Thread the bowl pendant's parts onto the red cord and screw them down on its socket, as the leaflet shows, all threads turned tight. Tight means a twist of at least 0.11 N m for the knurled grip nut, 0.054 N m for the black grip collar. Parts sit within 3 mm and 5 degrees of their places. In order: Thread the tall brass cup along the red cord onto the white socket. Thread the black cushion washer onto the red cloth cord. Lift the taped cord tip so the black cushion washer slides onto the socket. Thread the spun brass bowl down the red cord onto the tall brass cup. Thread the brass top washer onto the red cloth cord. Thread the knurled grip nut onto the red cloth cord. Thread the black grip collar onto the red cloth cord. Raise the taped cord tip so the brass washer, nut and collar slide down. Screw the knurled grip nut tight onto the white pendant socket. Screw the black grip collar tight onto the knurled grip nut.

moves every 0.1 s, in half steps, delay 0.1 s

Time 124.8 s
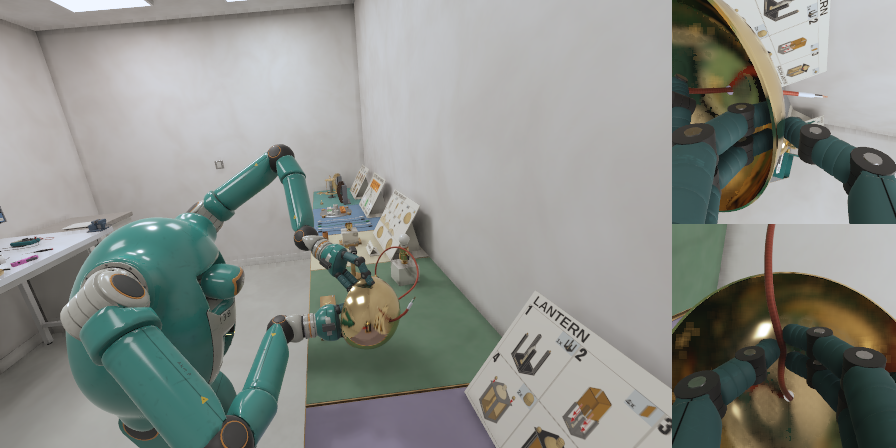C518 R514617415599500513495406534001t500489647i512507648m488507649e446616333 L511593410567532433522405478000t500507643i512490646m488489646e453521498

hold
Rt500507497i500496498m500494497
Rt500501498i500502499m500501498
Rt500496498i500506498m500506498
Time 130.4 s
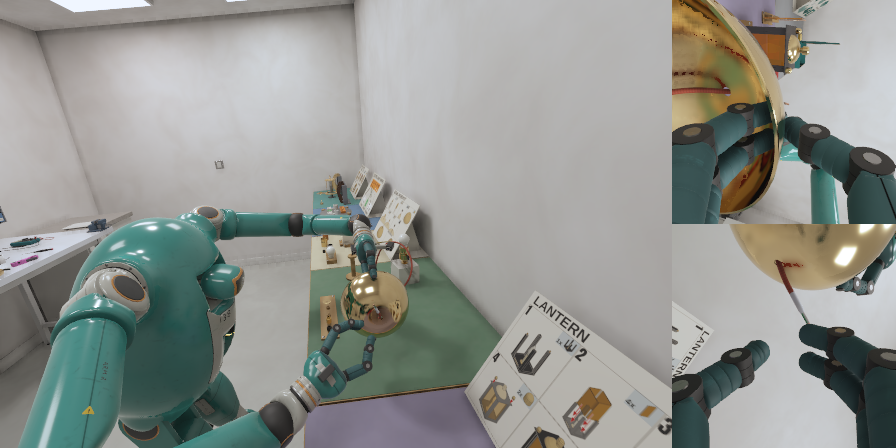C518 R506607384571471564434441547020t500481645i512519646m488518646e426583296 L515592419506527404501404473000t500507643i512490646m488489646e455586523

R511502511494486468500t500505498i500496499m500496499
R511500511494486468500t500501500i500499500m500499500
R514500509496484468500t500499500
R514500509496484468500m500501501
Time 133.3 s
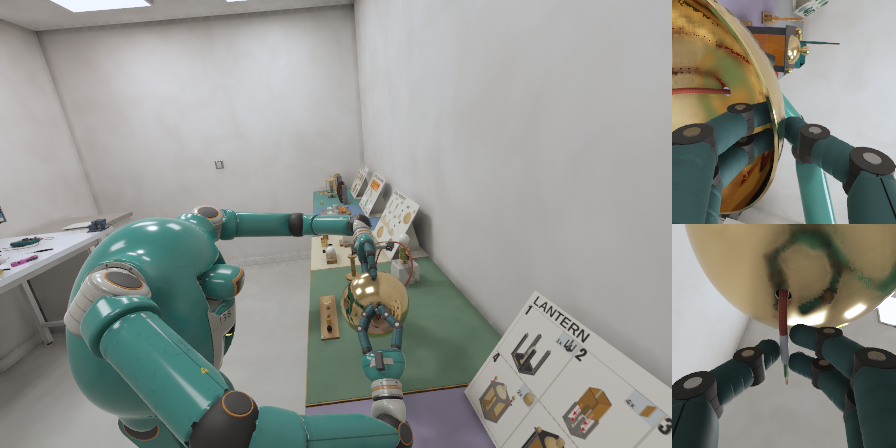C518 R515605399501449586404522515004t500489646i512511647m488509647e455596326 L515592419506527404501404473000t500507643i512490646m488489646e455586523

Rt500500499i500493499
Rt500505498i500496498m500495498
Rt500509497i500495498m500492498
Rt500510496i500495497
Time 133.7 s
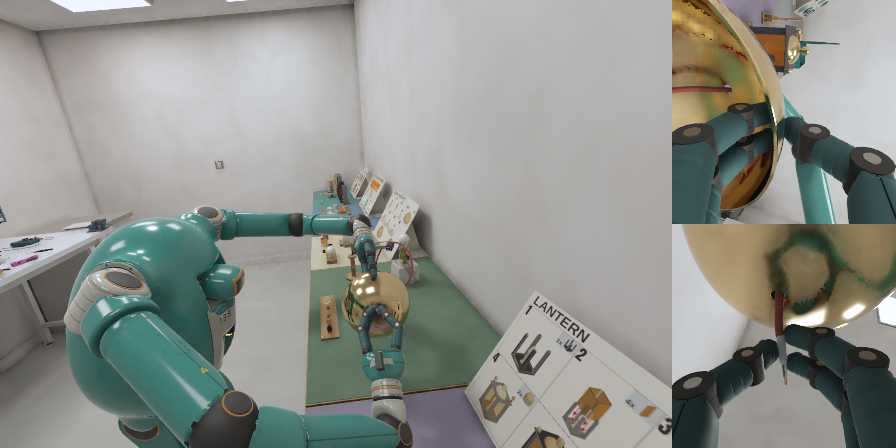C518 R515605399501449586404522515002t500488646i512507647m488508647e455596325 L515592419506527404501404473000t500507643i512490646m488489646e455586523

Rm500493497
Rt500509497
hold
hold
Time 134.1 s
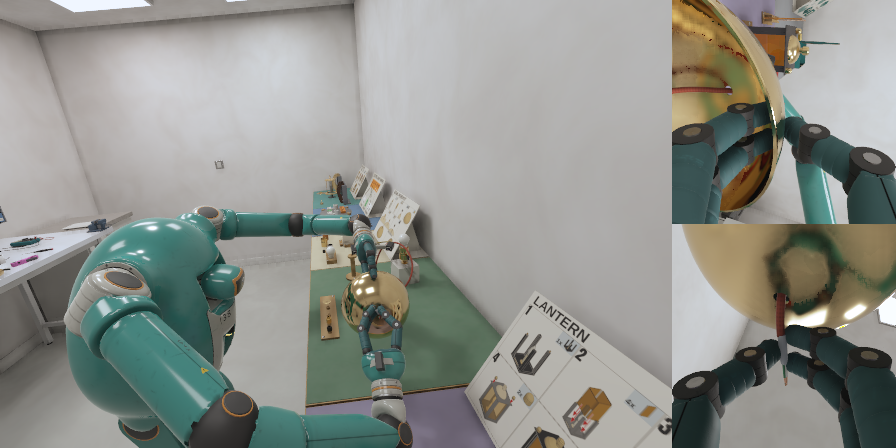C518 R515605399501449586404522515000t500490646i512508647m488507647e455596325 L515592419506527404501404473000t500507643i512490646m488489646e455586523

hold
R500500498507504514500t500509496i500493497m500492497 L500498502498500502500
R498498496512510529500t500511495i500492497m500491496 L500498502496500502500
R496496494512510533500 L498498504496498500500
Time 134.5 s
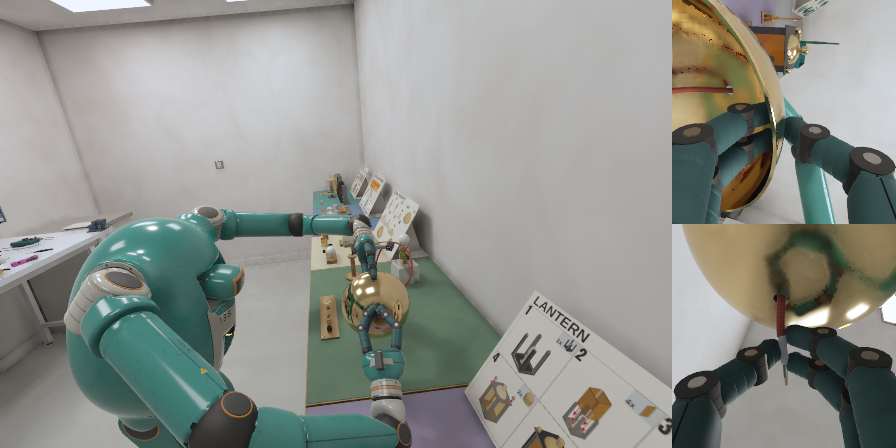C518 R516604399505447585403518516000t500491646i512508647m488507647e454597325 L515592419506527404502404474000t500507643i512490646m488489646e455586523

R498496494512510533500 L498496504
R498496496514510533500 L500496506496500500500t500494497i500506498m500506498
R498496496514512533500 L498496506496500500500
R500494496512512533500 L498494506496498500500
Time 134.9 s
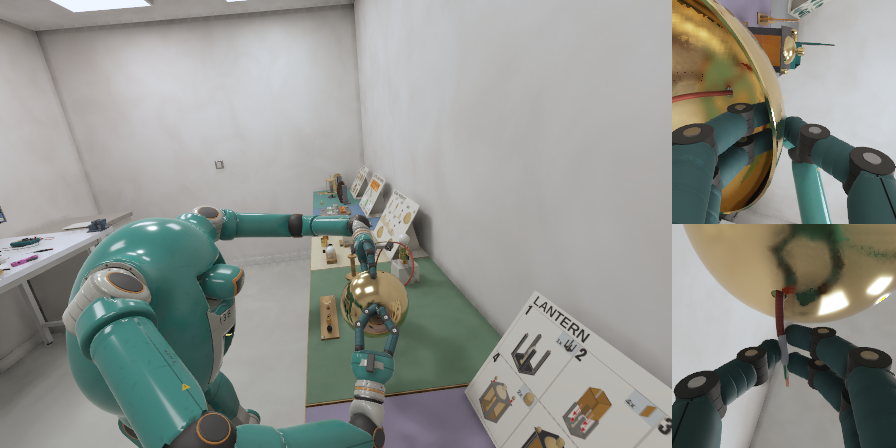C518 R516604398525442578403491524000t500492646i512508647m488507647e448597317 L515592420506524403502403476000t500507643i512490646m488489646e454588524

R500492494512510533500 L498492508496498500500
R498492496514510533500 L498494508496498500500
R498494496514510533500t500503499i500497499m500496499 L498494508496498500500
R500494496512510533500 L498494508496498500500
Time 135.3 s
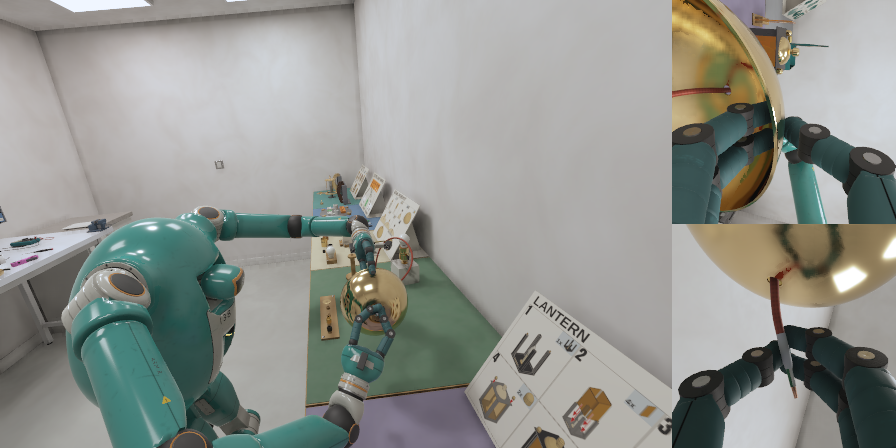C518 R516602397546444569411465530000t500496644i512505646m488503645e442597312 L515590421508521403502402479000t500507643i512489646m488489646e453589526

R502494496512510533500 L497492510496498500500
R502492494514510533500t500504498i500496498 L497492510496498498500
R502492494514512533500t500505498m500495498 L497492510496498498500
R502494496512512533500t500506497i500495498 L498492508496498500500
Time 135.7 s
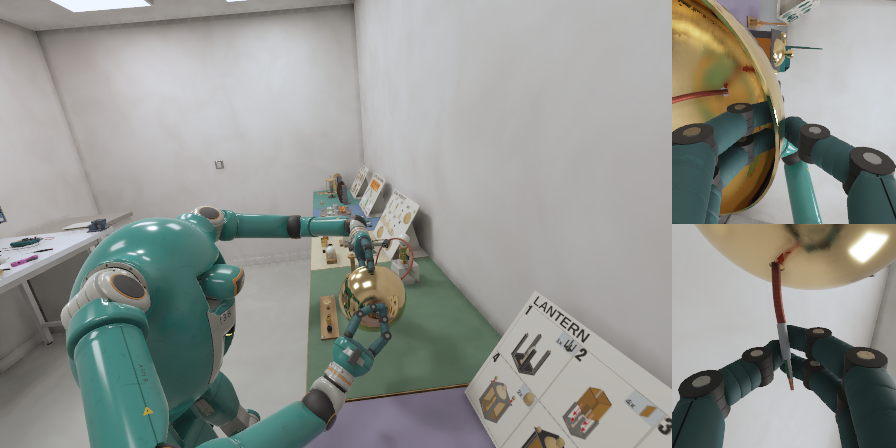C518 R517601395564451560426441531000t500495644i512505646m488503646e438597308 L514589423509519402502402481000t500507643i512489646m488489646e451589528

R504494496512510533500t500507497i500495498m500494497 L497492510494496500500
R504494496514510533500 L497492510494496500500
R506494496514510533500i500495498e498486494 L495492512496496500500
R506494496512510533500 L495490510496496500500
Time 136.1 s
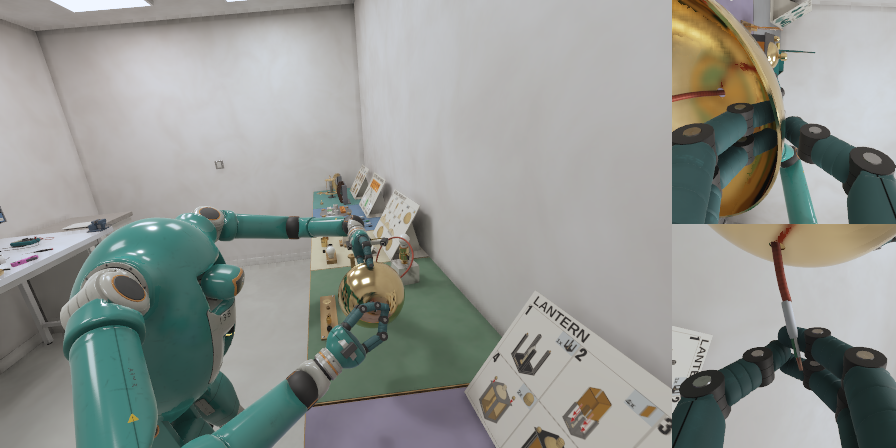C518 R518600394579464549446421529000t500496644i512504646m488503646e435597305 L514588425512515402502401485000t500507644i512489646m488489646e450591530

R506494494512512533500t500501500i500499500m500498500 L495490510496496500500
R508500494514512533500t500501500i500499500m500499500 L495492510496496500500
R508498496514510533500t500501500 L495490512496496498500
R510496497512510535500m500498499e518470501 L497490512496496500500
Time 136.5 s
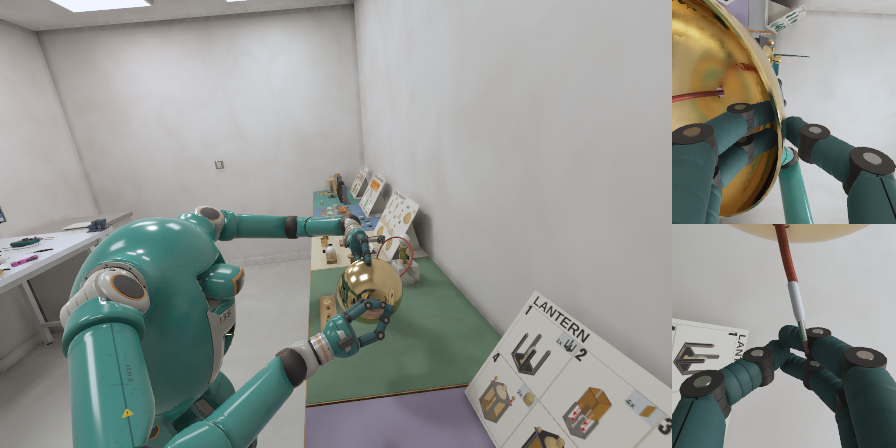C518 R520599393590480540469408524000t500495645i512505646m488504646e436593304 L513586427515513402502401487001t500507644i512489646m488489646e448591532

R510498497512510533500e520466503 L495490512496496500500
R510500499514510533500 L495490512496494500500
R510496497512510533500 L493486514494494498500
R513484491507508520500 L488482525492488498500
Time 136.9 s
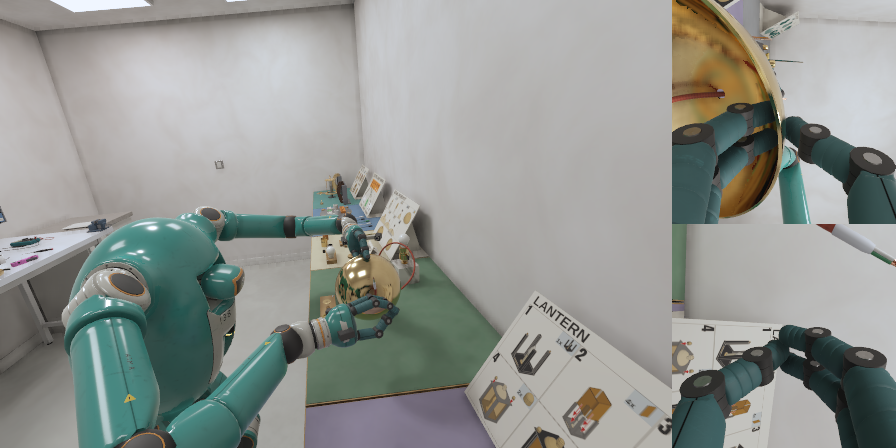C518 R522599392595499532494401516000t500495645i512505646m488504646e440587305 L512583430519510402502401490001t500507644i512489646m488489646e445591535

R515466487 L486470537490482497500
R515456485500500502500 L482462541488478495500
R515458485 L482466539488478495500
R509474490 L489480523492486498500
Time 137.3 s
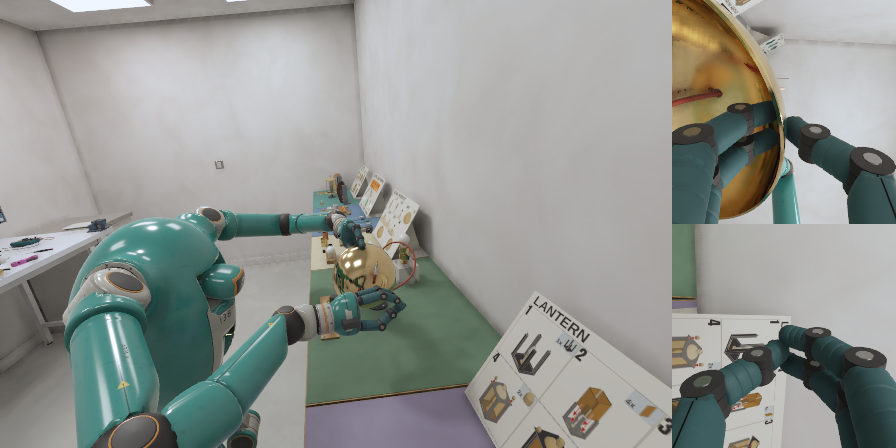C518 R525593390595508529504401513000t500495645i512505646m488504646e441580304 L510578437531503405501400497001t500507644i512489646m488489646e438590543

R504492496 L496492508
hold
hold
hold
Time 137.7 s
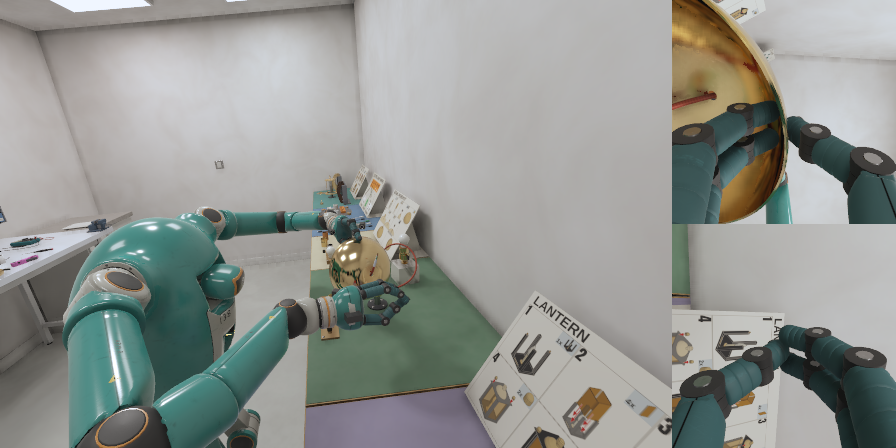C518 R527590388595508529504401513000t500495645i512505646m488504646e440577304 L508575440537500407500400500001t500507644i512489646m488489646e435589547

R498500500
hold
hold
hold
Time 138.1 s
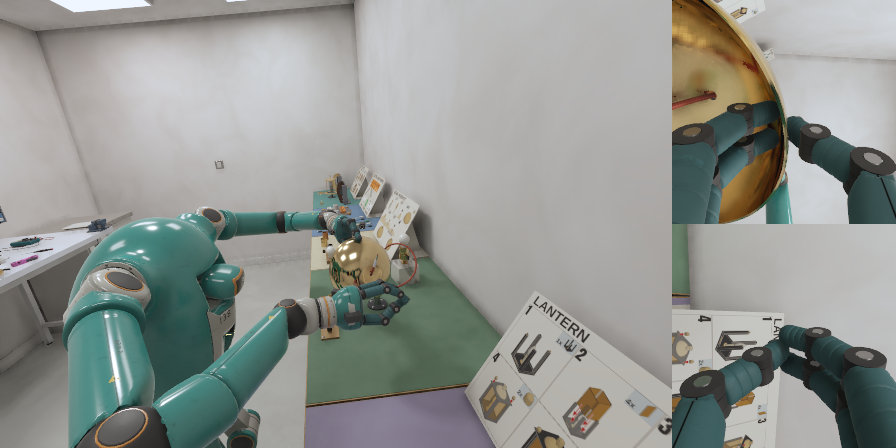C518 R526590388595508529504401513000t500495645i512505646m488504646e440577304 L508575440537500407500400500001t500507644i512489646m488489646e435589547

hold
hold
hold
hold
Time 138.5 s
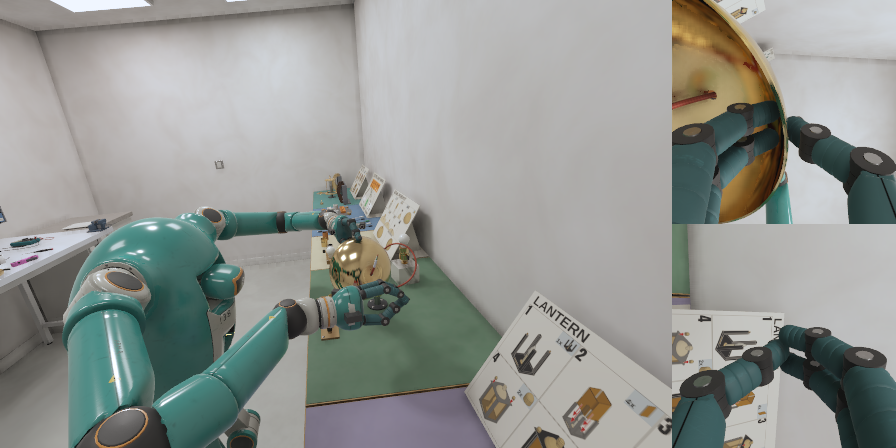C518 R526590388595508529504401513000t500495645i512505646m488504646e440577304 L508575440537500407500400500001t500507644i512489646m488489646e435589547

hold
hold
hold
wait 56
R496502506497492486500
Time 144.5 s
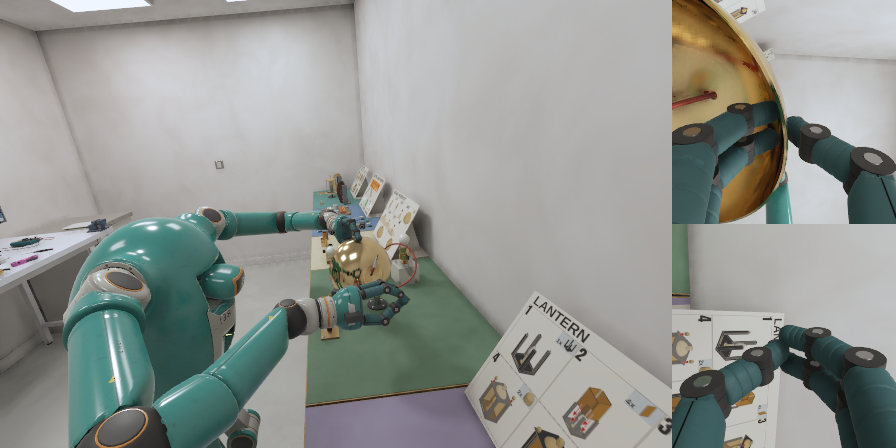C518 R526590388595508529504401513000t500495645i512505646m488504646e440577304 L508575440537500407500400500001t500507644i512489646m488489646e435589547

R493504512492484473500t500499500i500502500m500501500e486524493
R491506514490482469500t500492500i500507500m500508500e484528495
R491504514490482469500t500488500i500511500m500512500e484532495
R491504514490482469500t500488500i500511500m500512500e484538497 L500498500
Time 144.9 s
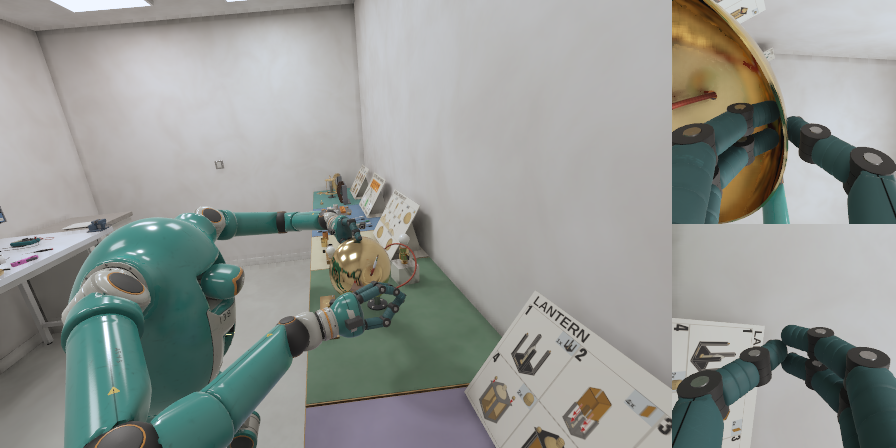C518 R525590391592492539484403518000t500492645i512508646m488507646e438582303 L508575440537500407500400500001t500507644i512489646m488489646e435589547

R491506514490480469500e484540499
R491500514490480467500e486538501
R491504514490482469500e488538505
R493506514490482469500e494534508
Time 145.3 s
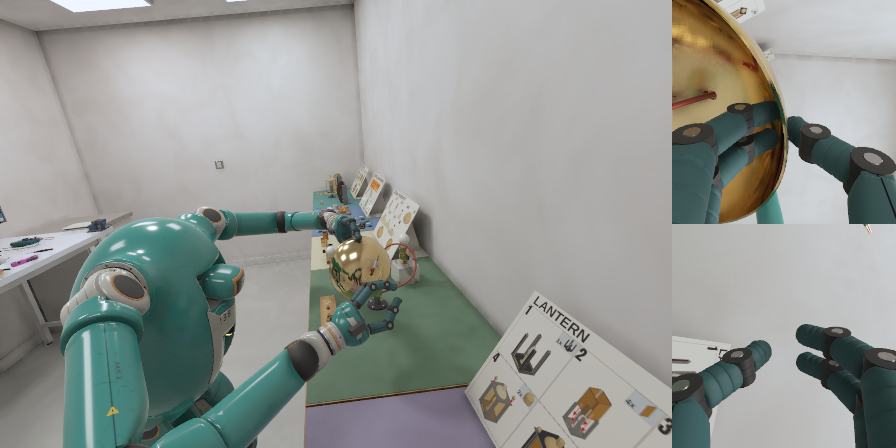C518 R523591394581476553460411522017t500482645i512517646m488517646e435590302 L508575440537500407500400500001t500507644i512489646m488489646e435589547

R493500514490482467500e499522510
R493506516490480469500e507512510
R491502515490480469500e517498511
R491504515490480467500e523490513
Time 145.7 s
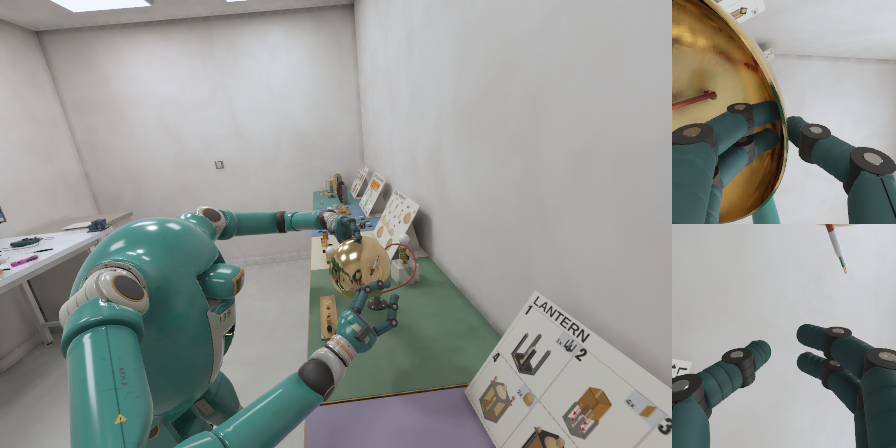C518 R521591398566464566438425521018t500482645i512517646m488517646e434595304 L508575440537500407500400500001t500507644i512489646m488489646e435589547

R493502516490480467500
R493500516490480469500
R491504515490482469500 Lt500492496i500505498m500505498
R491502514490482469500
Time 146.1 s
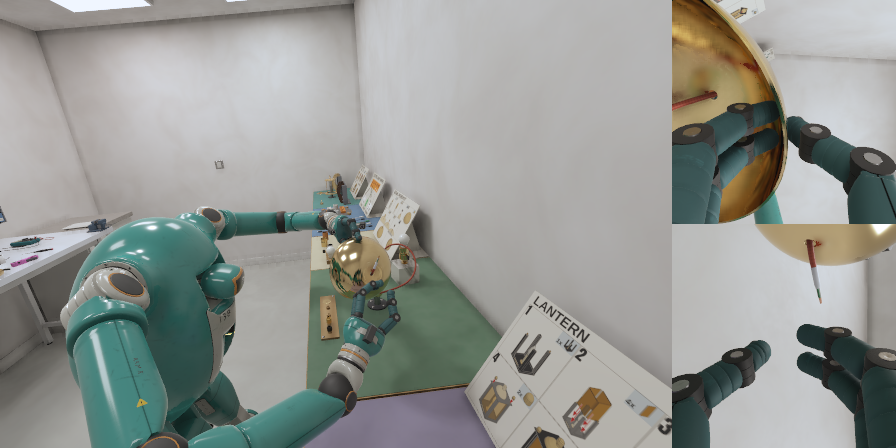C518 R519592401546456577419443516018t500482645i512517646m488517646e440593308 L508575440537500407500400500001t500507644i512489646m488489646e434589547

R493502514488480469500
R493500516488480469500
R495500516490482469500
R495502516490482469500e536484532
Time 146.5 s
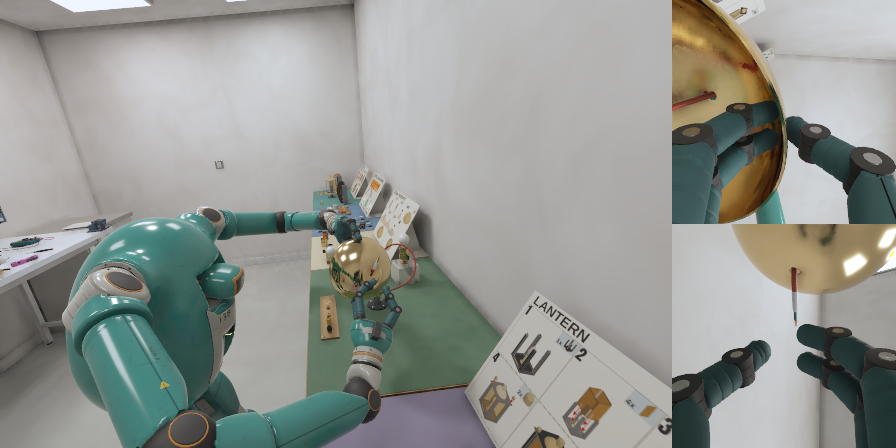C518 R517592405524455586407465507018t500482645i512517646m488517646e447590313 L508575440537500407500400500001t500507644i512489646m488489646e435589547

R493502514492482471500e538474532
R496500508495490482500e525480522
hold
R500498500
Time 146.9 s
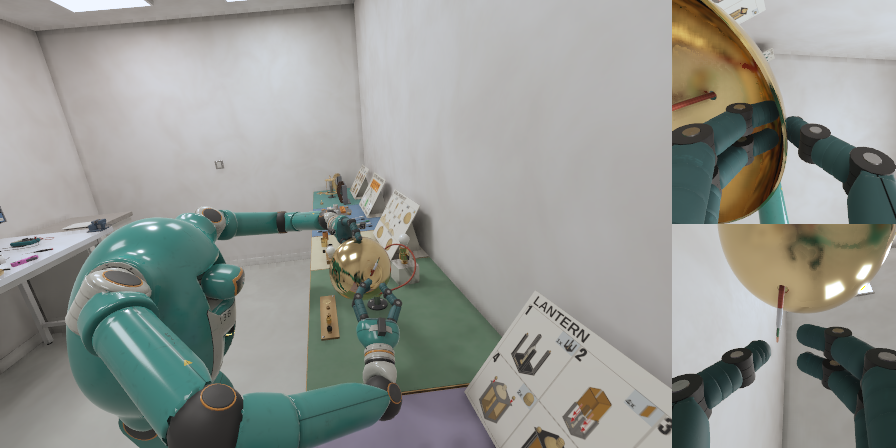C518 R516593407507457590402481499018t500482645i512517646m488517646e454587319 L508575440537500407500400500001t500507644i512489646m488489646e435589547

hold
hold
hold
hold
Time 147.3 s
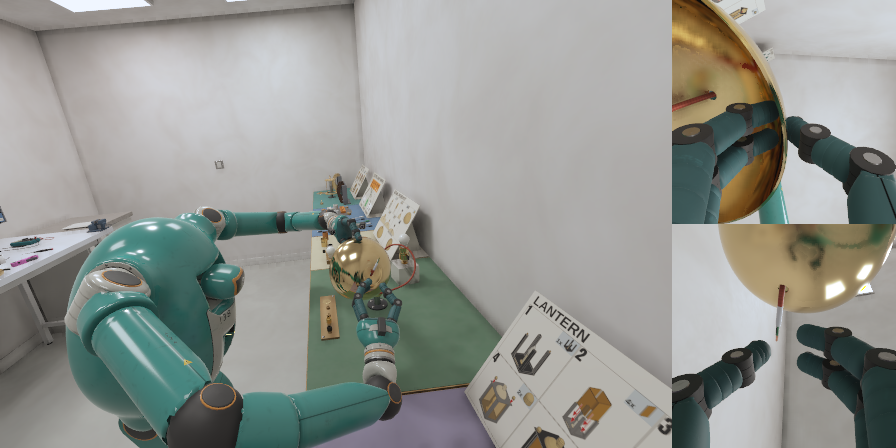C518 R516593407508457590402481499018t500482645i512517646m488517646e454586319 L508575440537500407500400500001t500507644i512489646m488489646e435589547

hold
hold
hold
R501494514491496510500
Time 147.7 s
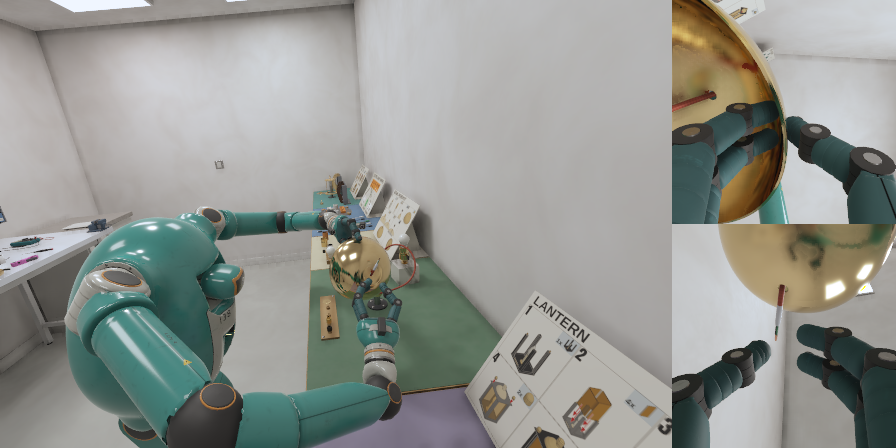C518 R516593407508457590402481499018t500482645i512517646m488517646e454586319 L508575440537500407500400500001t500507644i512489646m488489646e435589547

R504490528485492517500e516452505
R504486532481490521500e521438511
R506488534481490521500e519444513
R504488536e517466517
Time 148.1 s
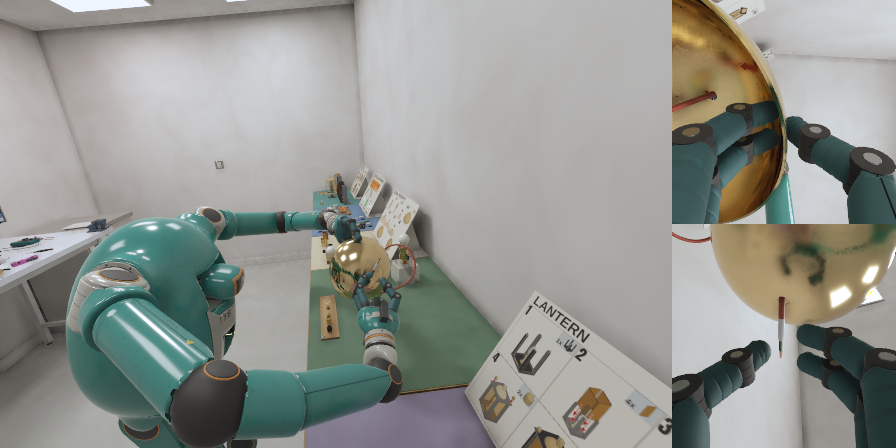C518 R517591413507468594405469496018t500482645i512517646m488517646e456578320 L508575440537500407500400500001t500507644i512489646m488489646e435589547

R502492536
R503490522500500500500
R502496508
hold
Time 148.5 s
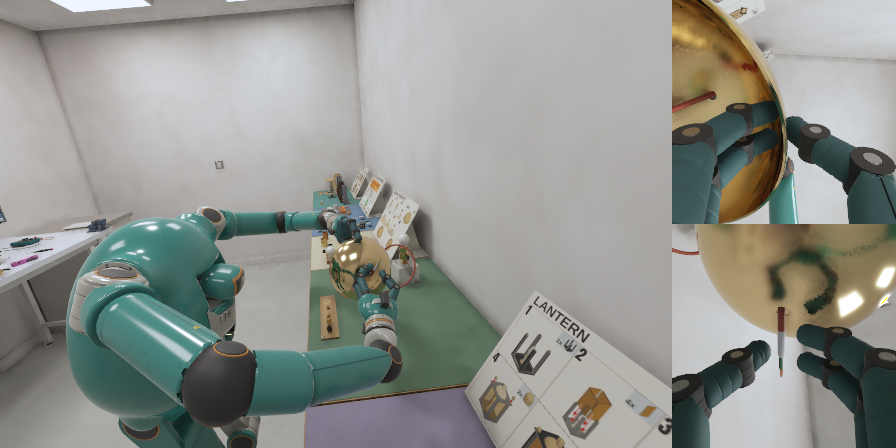C518 R517589419507471595406465496018t500482645i512517646m488517646e459574323 L508575440537500407500400500001t500507644i512489646m488489646e435589547

hold
R501496510500500506500
R503494520499498512500t500503500i500497500m500496500
R503496518t500504500i500496500
Rm500496500
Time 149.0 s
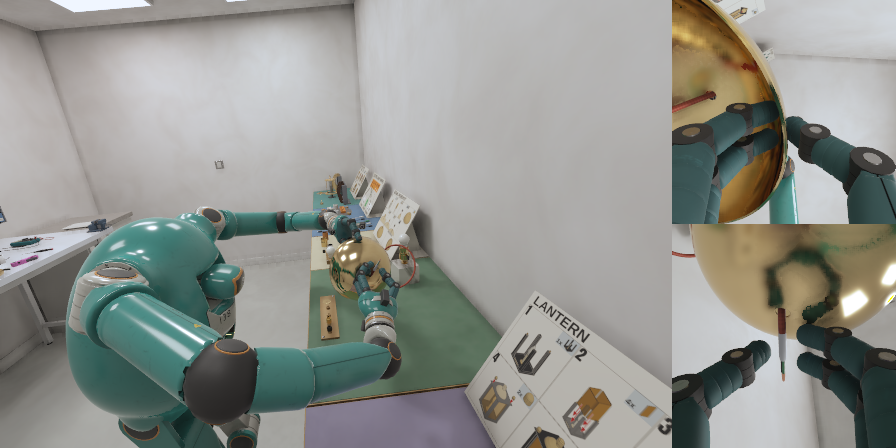C518 R518588421507471595408461495017t500482645i512517646m488517646e460573324 L508575440537500407500400500001t500507644i512489646m488489646e435589547

Rt500504500i500496500m500495500
Rt500504500i500496500
Rm500495500
R498500500t500504500i500496500m500495500
